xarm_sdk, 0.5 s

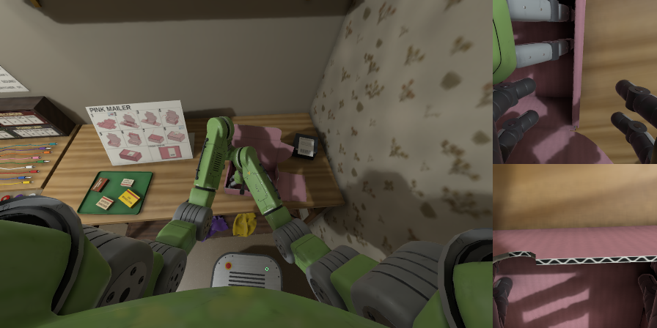R 456 36 14, 0 1 -100, 6 100 1, 126, tips 18 -75 146, 18 75 146, -18 75 146, -18 -75 146. L 526 119 98, 6 -2 -100, 5 100 -1, 76, tips 19 47 147, 18 -46 146, -18 -46 147, -18 47 147. Base. Camera 97 5 781, 54 4 -84, 7 -100 0
right.set_servo_cartesian([456.4, 36.0, 14.3, 179.7, 0.2, 176.5])
right.set_gripper_position(850)
right.move_thumb(18.3, -75.5, 146.1)
right.move_index(18.4, 75.2, 145.9)
right.move_middle(-18.4, 75.0, 146.1)
right.move_ring(-18.4, -75.0, 146.1)
left.set_servo_cartesian([526.1, 118.8, 97.9, -179.2, 3.4, 177.1])
left.set_gripper_position(515)
left.move_thumb(18.6, 46.8, 146.9)
left.move_index(18.4, -45.6, 146.4)
left.move_middle(-18.4, -45.9, 146.6)
left.move_ring(-18.4, 47.0, 146.7)
base.move(0.0, 0.0, 0.0)

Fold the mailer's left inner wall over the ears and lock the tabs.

right.set_servo_cartesian([454.7, 34.2, 0.2, 177.0, -0.1, 177.2])
right.set_gripper_position(807)
right.move_thumb(17.3, -61.0, 150.5)
right.move_index(18.4, 74.6, 146.4)
right.move_middle(-18.4, 72.6, 146.8)
right.move_ring(-18.4, -65.0, 149.1)
left.set_servo_cartesian([528.3, 144.0, 103.0, -179.7, 3.2, 177.0])
left.set_gripper_position(516)
left.move_thumb(18.6, 47.0, 146.7)
left.move_index(18.4, -46.3, 146.6)
left.move_middle(-18.4, -46.3, 146.6)
left.move_ring(-18.4, 46.9, 146.7)
